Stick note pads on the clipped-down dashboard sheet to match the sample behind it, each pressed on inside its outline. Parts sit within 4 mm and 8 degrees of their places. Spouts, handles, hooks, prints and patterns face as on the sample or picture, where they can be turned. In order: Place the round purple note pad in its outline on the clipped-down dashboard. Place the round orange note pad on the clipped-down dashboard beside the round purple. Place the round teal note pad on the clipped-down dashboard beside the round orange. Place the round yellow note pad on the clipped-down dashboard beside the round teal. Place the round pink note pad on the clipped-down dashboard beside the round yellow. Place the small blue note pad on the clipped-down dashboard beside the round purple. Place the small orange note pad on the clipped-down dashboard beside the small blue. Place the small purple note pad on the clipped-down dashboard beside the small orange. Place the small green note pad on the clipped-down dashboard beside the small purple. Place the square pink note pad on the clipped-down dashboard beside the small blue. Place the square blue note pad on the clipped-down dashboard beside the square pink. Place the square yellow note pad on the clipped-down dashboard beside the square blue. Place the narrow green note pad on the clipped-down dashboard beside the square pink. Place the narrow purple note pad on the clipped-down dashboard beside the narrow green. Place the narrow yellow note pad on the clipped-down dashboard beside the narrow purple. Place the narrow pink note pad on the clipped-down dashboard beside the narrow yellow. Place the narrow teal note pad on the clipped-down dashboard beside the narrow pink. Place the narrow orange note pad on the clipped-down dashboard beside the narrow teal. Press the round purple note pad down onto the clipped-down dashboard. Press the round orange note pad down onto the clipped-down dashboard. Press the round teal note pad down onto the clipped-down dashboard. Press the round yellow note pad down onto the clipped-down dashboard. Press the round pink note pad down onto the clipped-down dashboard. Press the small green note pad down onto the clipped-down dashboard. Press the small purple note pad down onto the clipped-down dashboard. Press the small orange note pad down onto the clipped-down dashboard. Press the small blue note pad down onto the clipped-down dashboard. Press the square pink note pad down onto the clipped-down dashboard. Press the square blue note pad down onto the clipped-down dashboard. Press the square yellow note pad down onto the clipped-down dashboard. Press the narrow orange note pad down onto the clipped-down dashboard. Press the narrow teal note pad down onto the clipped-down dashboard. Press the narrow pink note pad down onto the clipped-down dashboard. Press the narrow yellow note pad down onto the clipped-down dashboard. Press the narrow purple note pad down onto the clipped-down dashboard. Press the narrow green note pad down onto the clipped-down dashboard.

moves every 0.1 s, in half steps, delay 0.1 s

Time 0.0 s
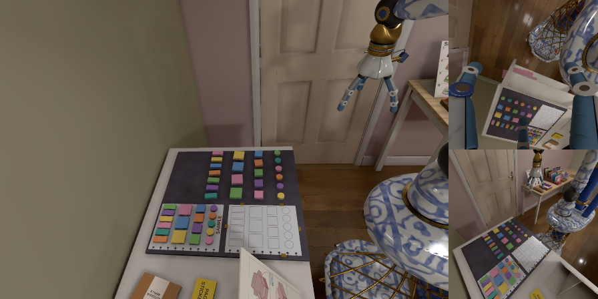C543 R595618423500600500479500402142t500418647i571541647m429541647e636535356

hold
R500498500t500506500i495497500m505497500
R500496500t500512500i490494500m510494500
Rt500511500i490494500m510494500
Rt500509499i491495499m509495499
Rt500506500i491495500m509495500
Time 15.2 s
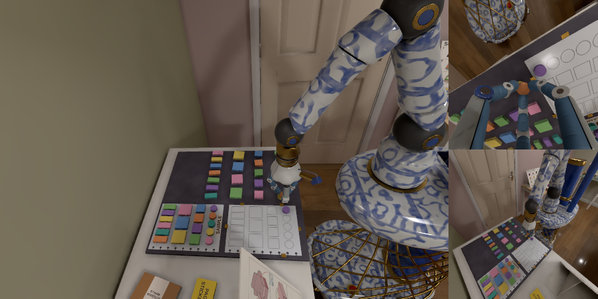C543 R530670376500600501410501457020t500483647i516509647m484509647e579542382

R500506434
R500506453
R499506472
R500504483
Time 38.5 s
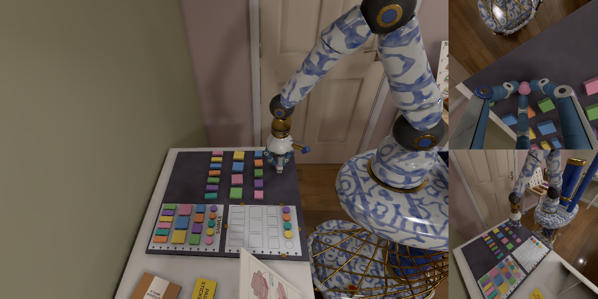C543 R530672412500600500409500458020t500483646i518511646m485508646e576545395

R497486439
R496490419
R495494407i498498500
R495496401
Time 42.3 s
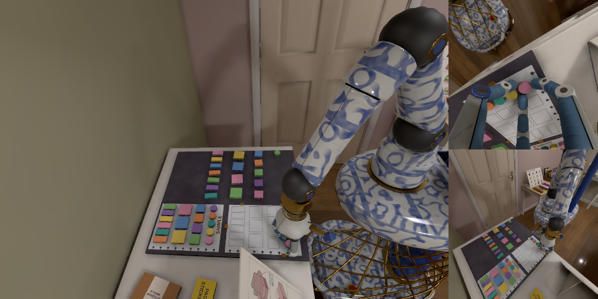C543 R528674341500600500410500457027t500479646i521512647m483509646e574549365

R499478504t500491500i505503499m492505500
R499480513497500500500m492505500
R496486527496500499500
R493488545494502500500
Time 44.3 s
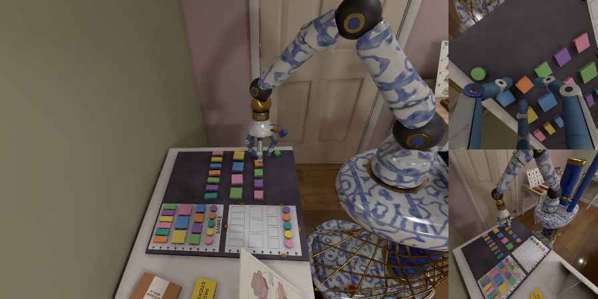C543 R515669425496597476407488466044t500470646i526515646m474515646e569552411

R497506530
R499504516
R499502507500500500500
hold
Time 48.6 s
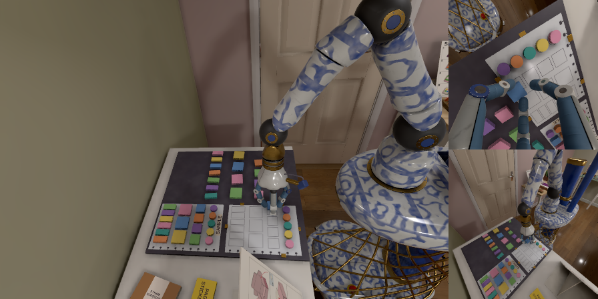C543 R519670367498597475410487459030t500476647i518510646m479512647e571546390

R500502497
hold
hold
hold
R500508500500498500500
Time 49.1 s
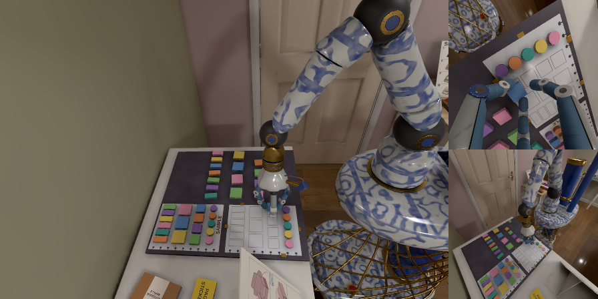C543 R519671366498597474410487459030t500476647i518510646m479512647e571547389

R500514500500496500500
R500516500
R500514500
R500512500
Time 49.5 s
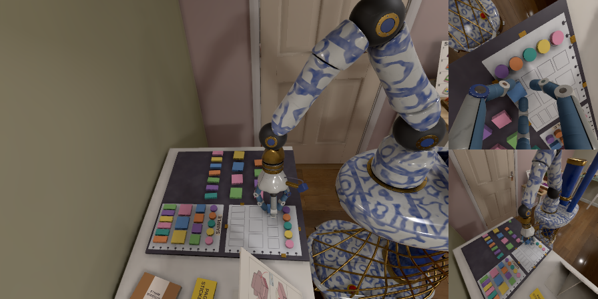C543 R519673366498597474410487458030t500476647i518510646m479512647e569548390

R500508500m501498500
Rt500501500m500499500
R500500500t500499500m499500500
Rt500498500i501501500m499501500
Rt500497500i502501500m498501500
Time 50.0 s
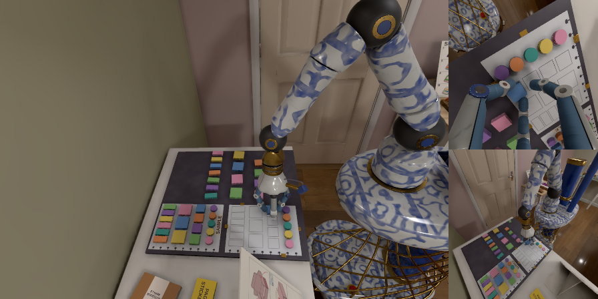C543 R519674366498597474410487458030t500476647i518510646m479513647e568549390

hold
Ri502501500
Rt500498501
R499496499t500498501
R497492500t500497501
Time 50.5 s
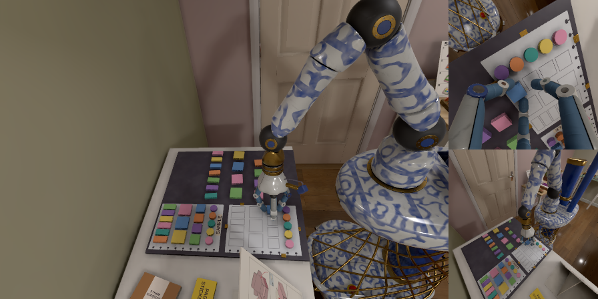C543 R519674366498597474410487458034t500475646i521512646m477514647e568549390

R494486500t500499500i501501500
R496480502t500498500i503502501m498501500
R496480504t500497500i505503501m497501500
R497484511
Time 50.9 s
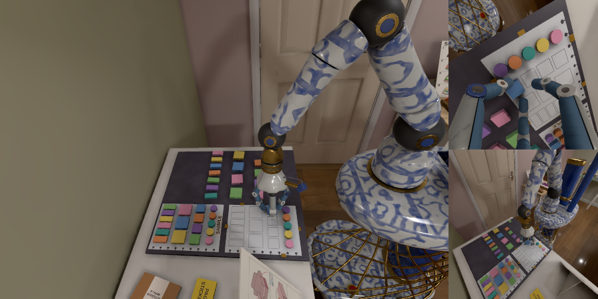C543 R518672366498597474410487458037t500472647i521512646m477514647e570548390

R498488526500498500500
R497490544i501501500
R495492564500496500500
R492496581500496500500
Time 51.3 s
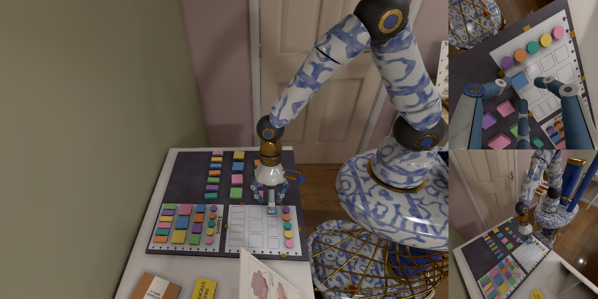C543 R518669372498597474411487457044t500469647i526515647m474515647e572547392

R493498595500496500500
R491498602500496500500
R490500604501496499500
R490504601501496499500e487518534
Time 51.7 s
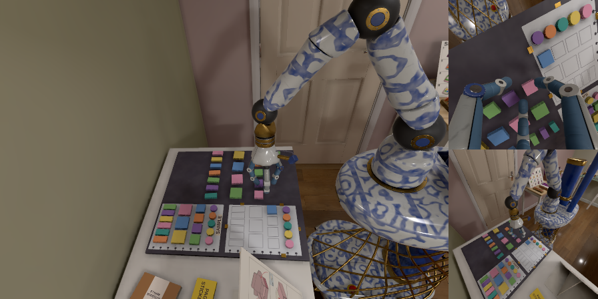C543 R516668391499596474412486454044t500469647i526515647m474515647e571548400

R493506595500496500500e485520533
R494506585500496500500
R495506567
R496506545503498500500
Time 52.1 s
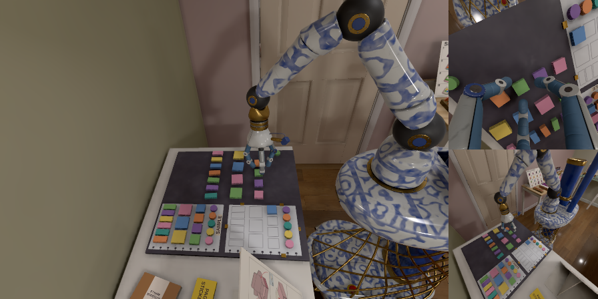C543 R514669411500596473414487451044t500469647i526515647m474515647e568552408

R496504527
R498504514500498500500
hold
R500500503
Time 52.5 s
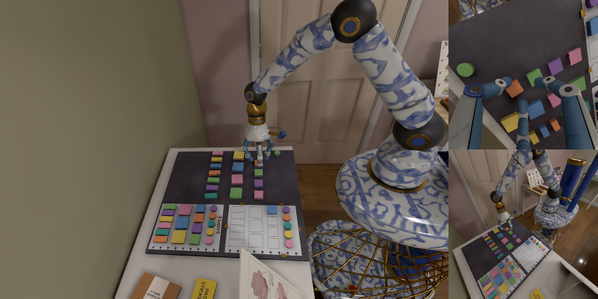C543 R513670418501597474414487450044t500469647i526515647m474515647e567554411

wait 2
R500500500
hold
R500502500
R499508499
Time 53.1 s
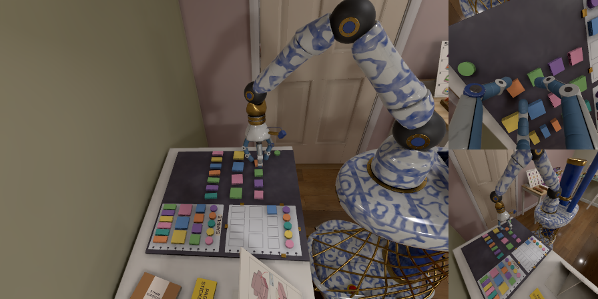C543 R513670419501597474414487450044t500469647i526515647m474515647e567554411

R499514499500502500500
R497518500
R499518501t500504500i497498500m503499500
R500514500t500506500i495497500m505497500
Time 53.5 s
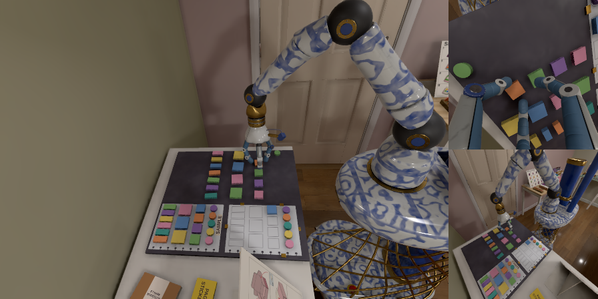C543 R513673419501597474414487451044t500469647i526515647m474515647e566555412

R501510499t500506500
Rt500506500i495497500m505497500
Rt500503499i497498499m503498499
hold
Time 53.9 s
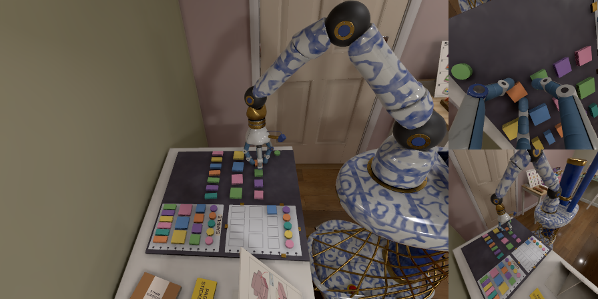C543 R513675419501597474414488451034t500474647i521512647m478513647e565556412

hold
R497504497
R497502497
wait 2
R500498497t500503499
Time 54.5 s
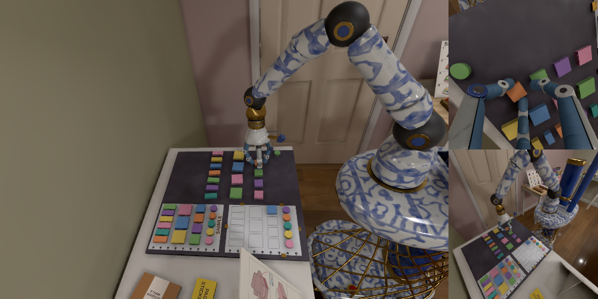C543 R513675419501597474414488451032t500474647i519511646m479512646e565556412

R500492497
R500482497
R501476496t500502500
R502478480500502500500
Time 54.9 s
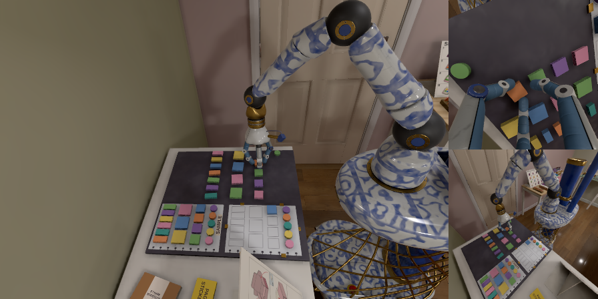C543 R513673418501597474414487451031t500476646i519511646m479513646e566555412

R503482462
R505486439500504500500
R505490422
R507494408500504500500
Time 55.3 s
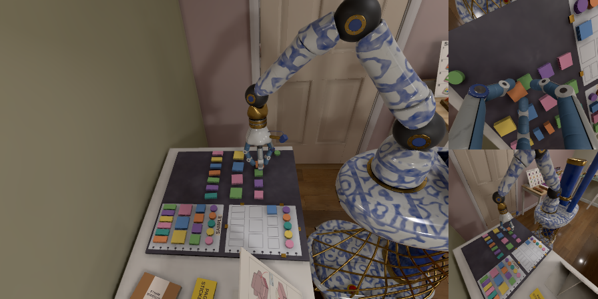C543 R513669411500597474413487452031t500476647i519511646m479513646e568552407

R509496401
R509496398499504501500
R509498398
R509502398499504499500
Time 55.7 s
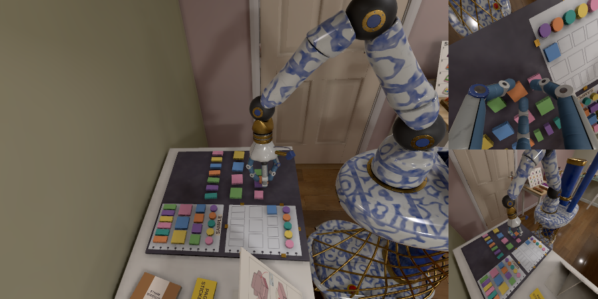C543 R515668390499597474412487455031t500476647i519511646m479513646e571548398

R509504401
R507506408500504500500
R508506416
R507506435499502501500
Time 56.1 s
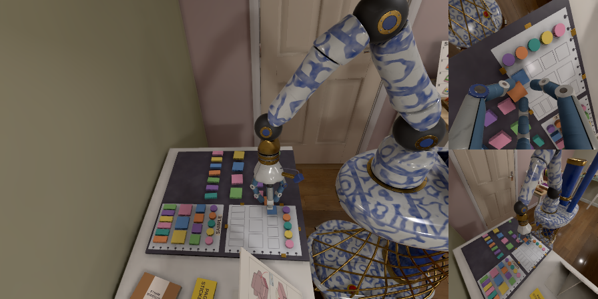C543 R517669369499597475411488457031t500476647i519511646m479513646e571547390

R504506455497502500500
R502504474
R501504484
R501502493500500500500
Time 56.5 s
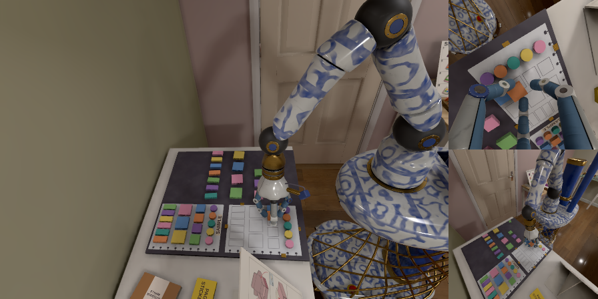C543 R518670358498597474410487458031t500476647i519511646m479513646e570547386

R500502497
hold
hold
hold
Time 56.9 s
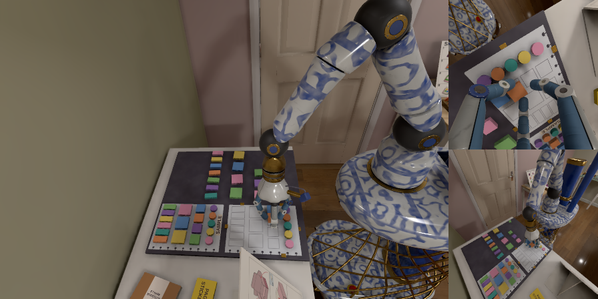C543 R518671357498597474410487458031t500476647i519511646m479513646e570548385

R501508501500502500500
R501514501500504500500
R500516503
R499514501
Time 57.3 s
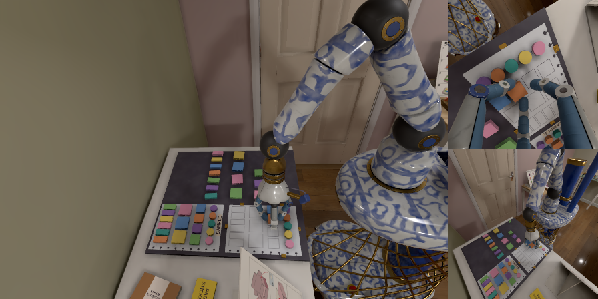C543 R518673357498597474409487460031t500476647i519511646m479513646e569548385

R500512500
R500508500t500501500m501499500
R500502500m500499500
R500500500t500499500m499500500
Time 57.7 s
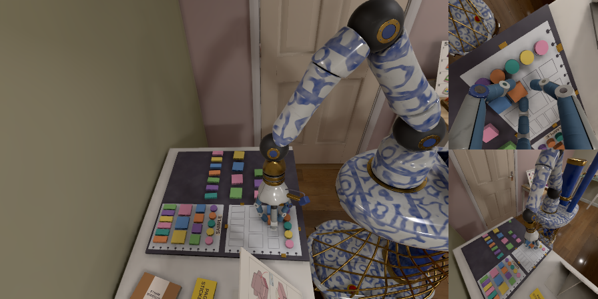C543 R518675357498597474409487460031t500476646i519511646m479513647e567549386

Rt500498500i501501500
Rt500497500i502501500m498500500
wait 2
R497496500t500498501
R497492500
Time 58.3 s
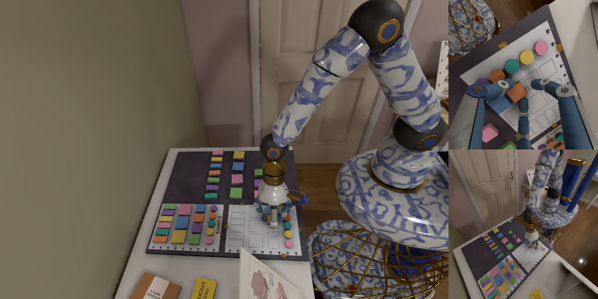C543 R518675357498597474409487460034t500475646i520512646m478514646e568549386

R494486500i501501500
R496480502t500498500i504502500m498501500
R499482504t500497500i505503501m497502500
R499484510
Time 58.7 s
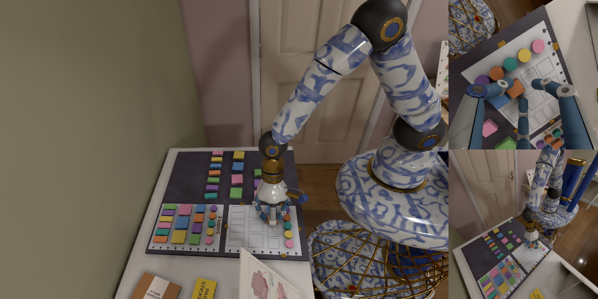C543 R517672358498597474409487460037t500473647i522513646m477514647e569548385

R495488523500498500500m498501500
R492490537
R490492557500498500500i501500500
R488496574500498500500
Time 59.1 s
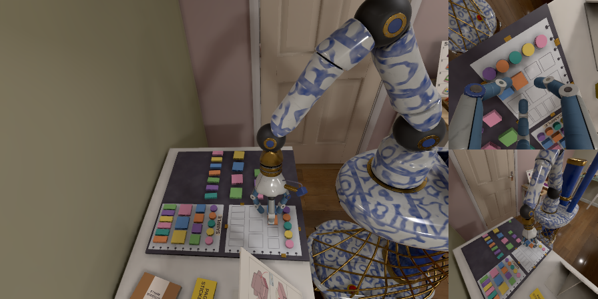C543 R517669362498597474410487459043t500470647i525515647m474515647e571547387

R485500585500498500500
R485502588500496500500
R485504582
R488506574501498499500
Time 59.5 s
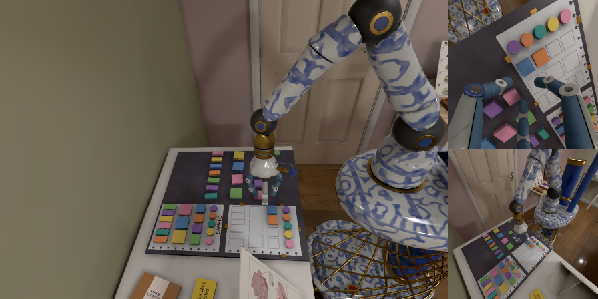C543 R514669379498596474410487457044t500470647i526515647m474515647e570548395

R490506560501498499500
R493506543501498501500
R496504524
R499502513
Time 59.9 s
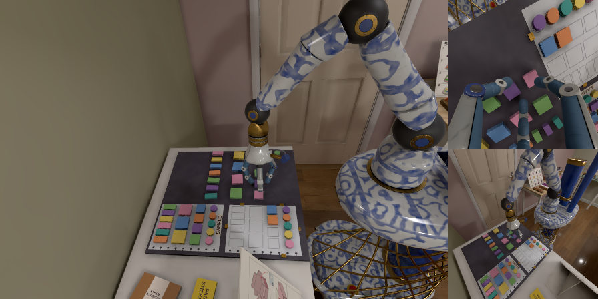C543 R511670392499596474411487456044t500470647i526515647m474515647e568551401

R499502507
hold
hold
hold
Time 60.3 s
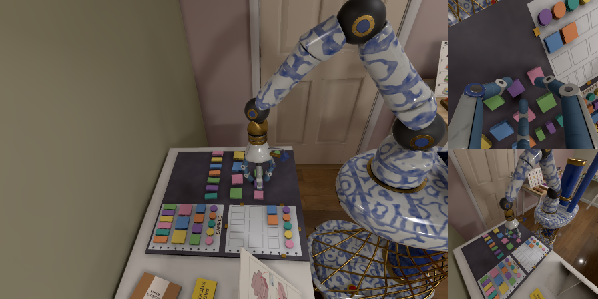C543 R511671394499597474411487456044t500470647i526515647m474515647e567551402

R499508499
R497516500
R497518500
R499516501t500504500i497498500m502498500
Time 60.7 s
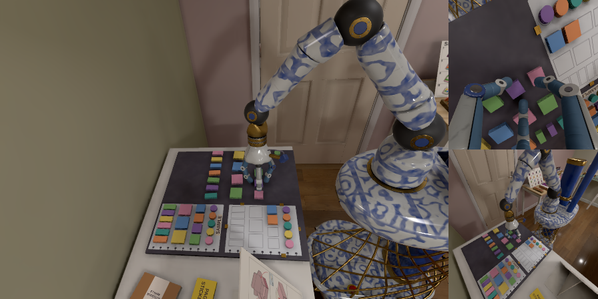C543 R511673394499597474411487456044t500470647i526515647m474515647e566552402

R500514500t500506500i495497500m504497500
R500510500t500506500i495497500m504497500
R500508500t500506500i495497500m505498500
Rt500502499i498499499m502499499
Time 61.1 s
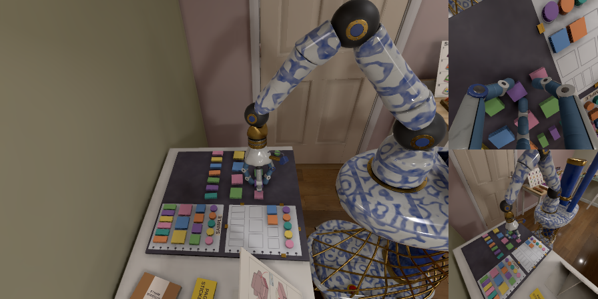C543 R511675394499597474411487456036t500474647i522512647m477513647e565553402

Rt500503499i497499499m502499499
Rt500504499i497499499m503498499
hold
R497504497
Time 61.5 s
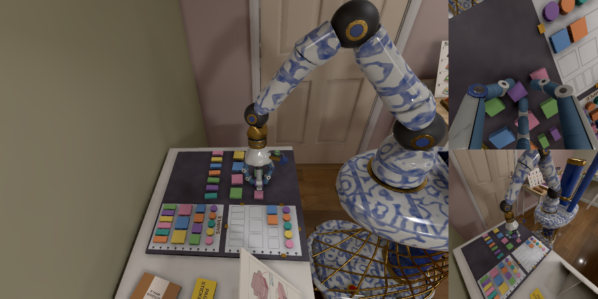C543 R511675395499597474411488456031t500475647i518511646m479512646e564553402

R497502497
R497502497
hold
R499498499
R499492499
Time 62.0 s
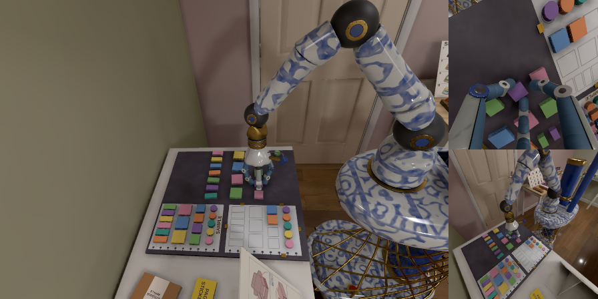C543 R511675394499597474411487456029t500476647i517510646m480513646e565553402

R500484497
R503476494
R504476482
R505482466
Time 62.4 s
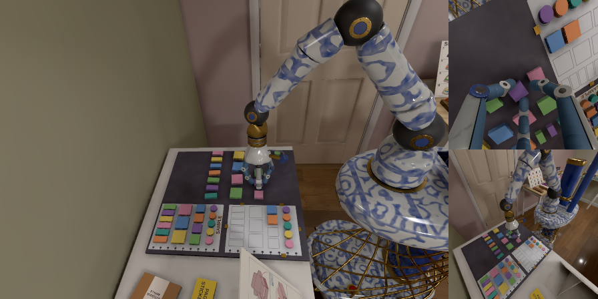C543 R511672394499597474411487456029t500477647i517510646m480513647e566552401

R507486446
R511490428500502500500
R512494415
R513498408499502499500
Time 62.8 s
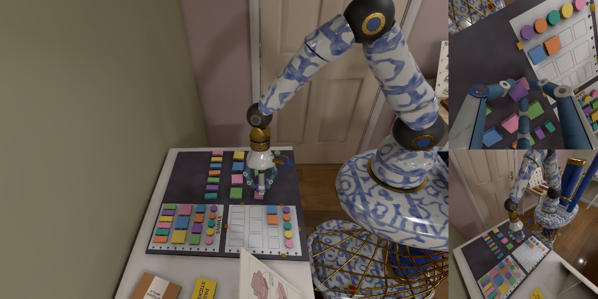C543 R512668383498597474411487456029t500477647i517510646m480513647e569549396

R513500408e503494456
R515502409
R512504415500502500500
R511506425
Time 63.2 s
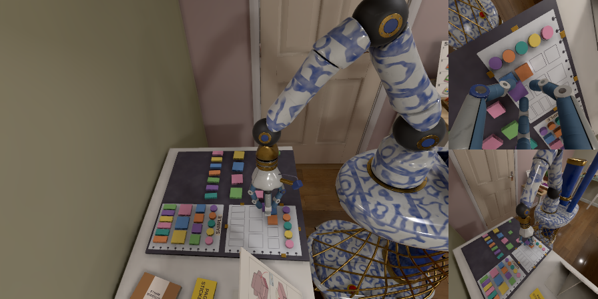C543 R515669363499597474411487457029t500477647i517510646m480513647e570547387

R508508442
R506506459
R504504476499502501500
R502504486
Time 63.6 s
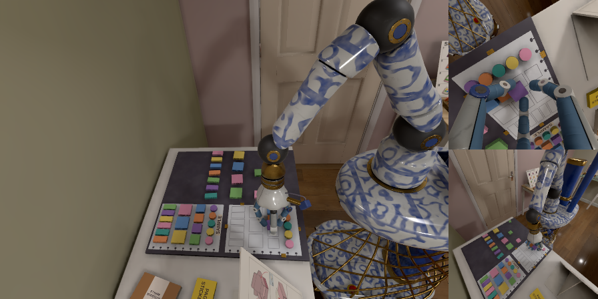C543 R517670351499597475410488458029t500477647i517510646m480513647e569548381

R501502493
hold
R500500500t500502499m501497499
hold
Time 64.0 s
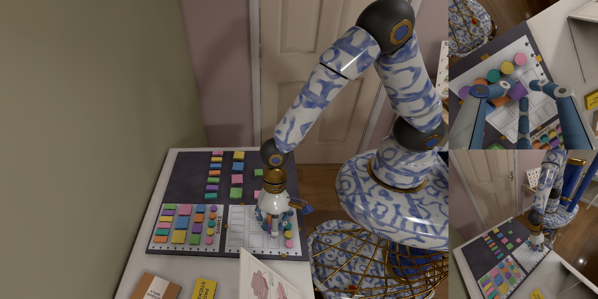C543 R517671348498597474410487459029t500477647i517510646m480513647e569548381

R500502500
hold
hold
hold
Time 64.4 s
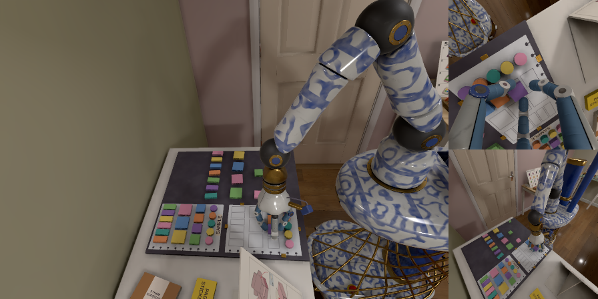C543 R517671348498597474410487459029t500477646i517510646m479513647e569548381

R500506503
R502514504
R503516503
R501514501i501500500
R500510500
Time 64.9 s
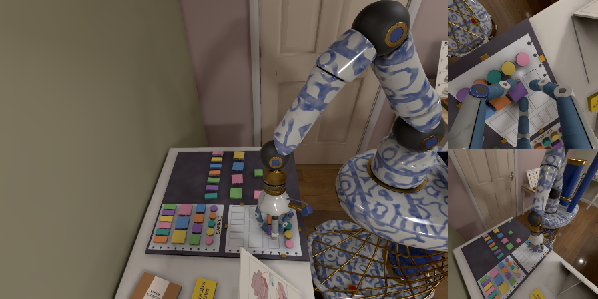C543 R518673349498597474410487459029t500477646i517510646m479513647e568549381

R500508500t500501500m501498500
R500502500i499500500m500499500
R500500500t500499500i500501500m499500500
Rt500498500i501501500m499500500
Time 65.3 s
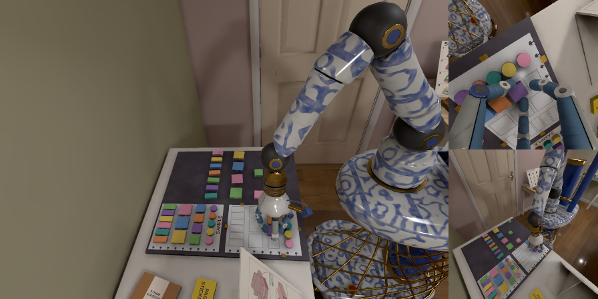C543 R518675349498597474410487459030t500477646i518510646m479513647e567550381

Rt500497500i502501500m498501500
hold
Rm498501500
hold
R499496501t500498501m498501500
R496492502
R494486500t500499500i502501500m500499500
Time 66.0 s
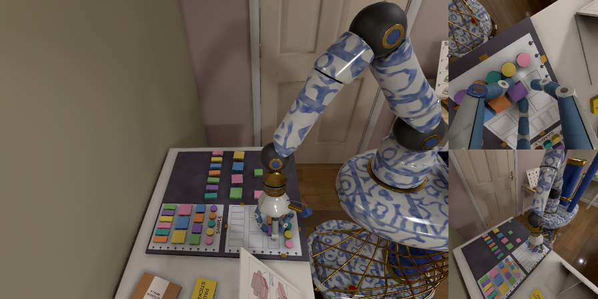C543 R518674349498597474410487459034t500474646i519512646m477514646e567550381

R496480502t500498500i505503501m499500500
R497480506t500496500i506503501m498501500
R499484510t500497500m498501500
R498488523
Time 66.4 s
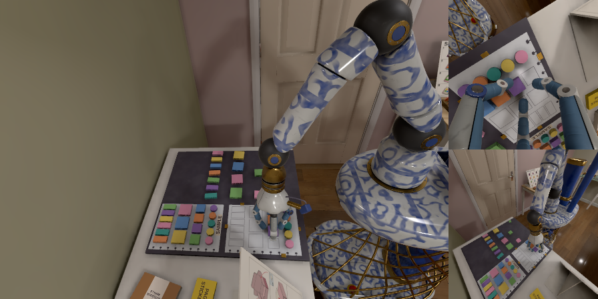C543 R517671349498597474410487459040t500471647i523514647m475515647e569548381

R497492538501500499500
R494494558
R493496574503498500500
R494496585
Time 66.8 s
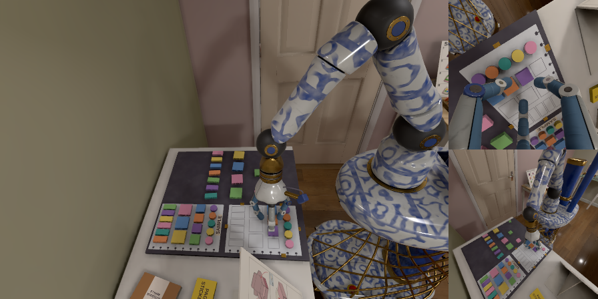C543 R516669357498597475410487459043t500470647i525515647m474515647e570547385

R494498591
R493498595
R493500595503498500500
R493502595
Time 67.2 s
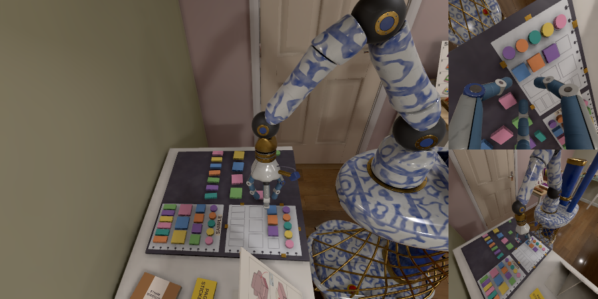C543 R514668376498597475410487458044t500470647i525515647m474515647e571547392

R493504592
R492504586
R494506577503498500500
R496506560
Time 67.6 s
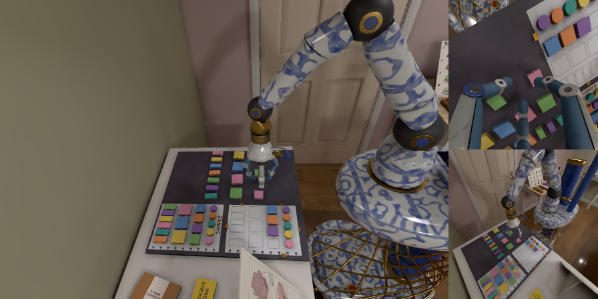C543 R513669396498597476410488457044t500470647i525515647m474515647e569549400

R497506541
R498506526
R499504513501500499500
R500500506
